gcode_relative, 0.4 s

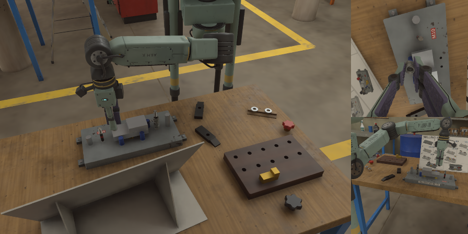R 659 -363 132, 0 0 -100, -100 -1 0, 16. Base. Camera 1359 -198 731, -76 3 -65, 6 100 -2

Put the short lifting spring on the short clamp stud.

G91 G1 X-19.3 Y-45.4 Z0.3 A0.5 B0.2 C11.2 S7.7
